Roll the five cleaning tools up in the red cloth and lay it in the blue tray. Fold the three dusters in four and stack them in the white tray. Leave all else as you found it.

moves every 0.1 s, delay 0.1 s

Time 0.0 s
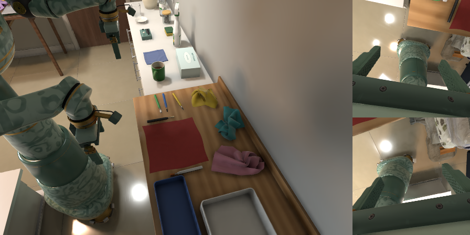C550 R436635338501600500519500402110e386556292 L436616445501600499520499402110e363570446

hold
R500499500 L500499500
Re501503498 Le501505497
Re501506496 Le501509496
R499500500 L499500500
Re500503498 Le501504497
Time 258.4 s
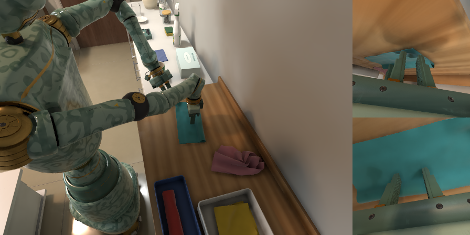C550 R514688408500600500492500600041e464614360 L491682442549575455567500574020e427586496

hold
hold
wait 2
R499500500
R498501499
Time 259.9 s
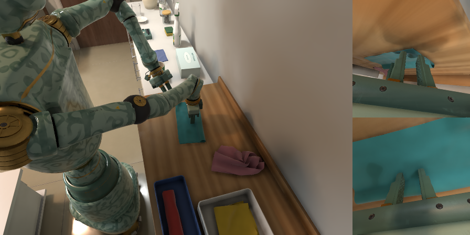C550 R515690408505600499491501600027e466616356 L491682442549575455567500574020e427586496

hold
R499500500500500499500
hold
hold
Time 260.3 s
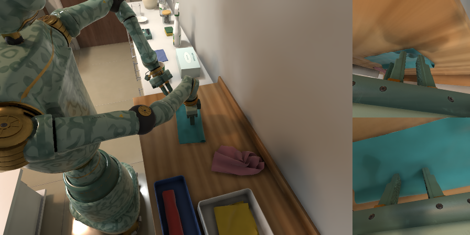C550 R515690408510599501491500600041e469618350 L491682442549575455567500574020e427586496

hold
hold
R500500500
R500503500
R500504500
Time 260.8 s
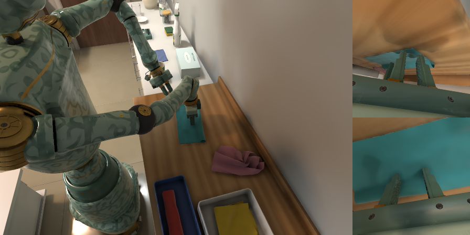C550 R515690408510599501491500600041e468618351 L491682442549575455567500574020e427586496

R500503500
R500503499500500500494
hold
R500503499
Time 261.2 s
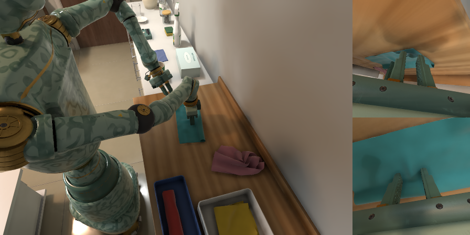C550 R515691408510599501491500600036e468618352 L491682442549575455567500574020e427586496

hold
R500503499500500500494
hold
hold
hold
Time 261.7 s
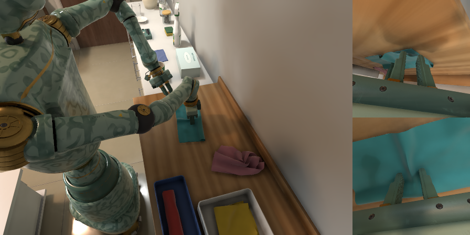C550 R515691408510600501491500600030e468618351 L491682442549575455567500574020e427586496

R500503499499500500493
hold
hold
hold
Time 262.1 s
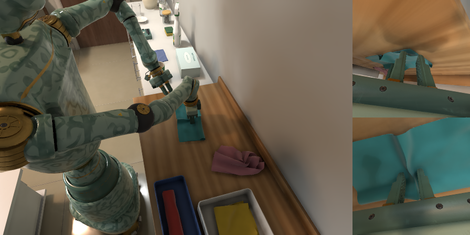C550 R515691408510600501491500600023e467618352 L491682442549575455567500574020e427586496

R500503499500500500495
hold
hold
hold
R500503499500501499493
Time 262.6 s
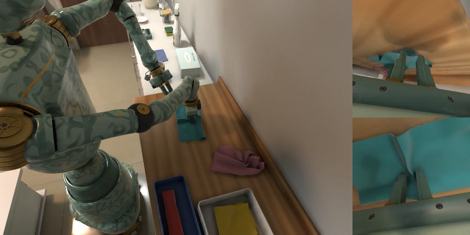C550 R515691409510600501491500600018e467618352 L491682442549575455567500574020e427586496

hold
R500503498500500500500
hold
R500503499500500500496
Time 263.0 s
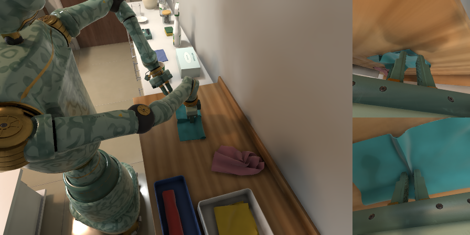C550 R515691409510599501491500600012e468618352 L491682442549575455567500574020e427586496

hold
hold
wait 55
R500501499
R500502499
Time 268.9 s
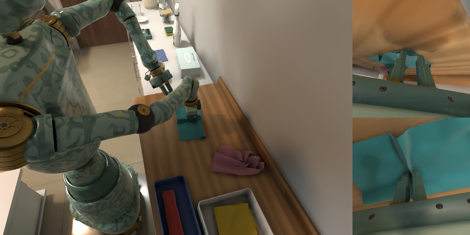C550 R515691408510599501491500600007e468618352 L491682442549575455567500574020e427586496

hold
R499501499499501500500
R500499499
R500496499
